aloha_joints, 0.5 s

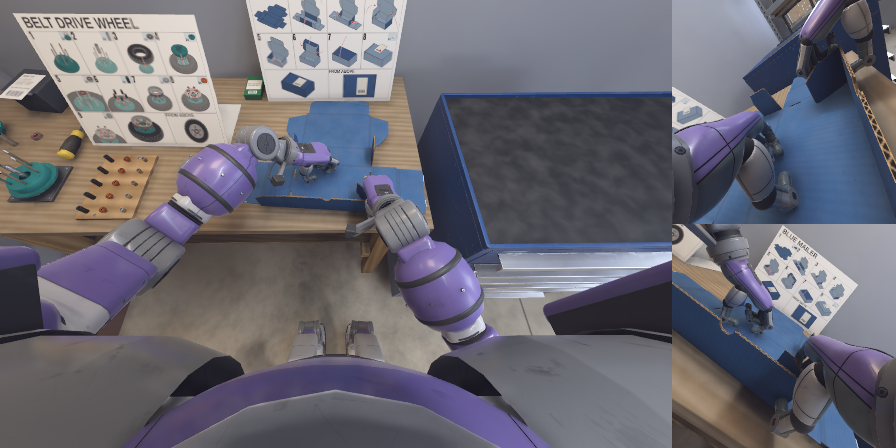R joints 1 14 -28 124 -15 -65 31, 370 -83 28, 21 2 -98, 98 6 21, 18, tips 16 22 107, 18 66 106, 5 43 71, -10 42 56. L joints 41 25 -42 83 65 -53 -41, 473 37 2, 8 -13 -99, -41 90 -16, 16, tips 16 -23 104, 18 -65 108, 6 -44 74, -10 -40 66. Torso joints 523. Base. Head 0 66. Camera 79 -1 536, 41 0 -91, 0 -100 0
[0.709, 0.443, -0.736, 1.455, 1.129, -0.921, -0.717, 0.17, 0.016, -0.023, 0.104, 0.018, -0.065, 0.108, 0.006, -0.044, 0.074, -0.010, -0.040, 0.066, 0.022, 0.250, -0.484, 2.172, -0.270, -1.137, 0.538, 0.18, 0.016, 0.022, 0.107, 0.018, 0.066, 0.106, 0.005, 0.043, 0.071, -0.010, 0.042, 0.056, 0.523, 0.000, 0.000, 0.000, -0.001, 1.149]

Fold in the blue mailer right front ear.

[0.686, 0.426, -0.737, 1.412, 1.158, -0.881, -0.771, 0.19, 0.021, -0.020, 0.106, 0.017, -0.065, 0.108, 0.006, -0.044, 0.075, -0.010, -0.040, 0.066, 0.040, 0.223, -0.506, 2.179, -0.300, -1.171, 0.527, 0.01, 0.017, 0.029, 0.105, 0.018, 0.066, 0.106, 0.007, 0.043, 0.067, -0.010, 0.042, 0.056, 0.522, 0.000, 0.000, 0.000, -0.001, 1.148]
